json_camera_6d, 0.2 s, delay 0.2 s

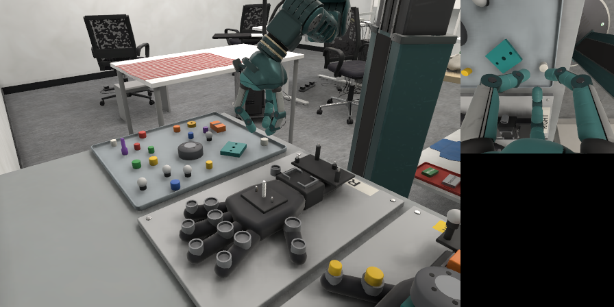R 73 -63 697, 2 88 47, 99 -7 8, 29, tips 0 -22 153, 20 11 153, -20 11 152. Base. Camera 332, -3 -88 -47
{"arm": {"position": [0.073, -0.063, 0.697], "rotation": [-0.102, -0.465, 0.880, 0.995, -0.068, 0.079], "gripper": 0.029, "thumb": [0.000, -0.022, 0.153], "index": [0.020, 0.011, 0.153], "middle": [-0.020, 0.011, 0.152]}, "base": [0.000, 0.000, 0.000]}

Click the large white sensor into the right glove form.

{"arm": {"position": [0.071, -0.048, 0.715], "rotation": [-0.111, -0.464, 0.879, 0.994, -0.072, 0.087], "gripper": 0.029, "thumb": [0.000, -0.022, 0.153], "index": [0.020, 0.012, 0.153], "middle": [-0.020, 0.011, 0.152]}, "base": [0.000, 0.000, 0.000]}
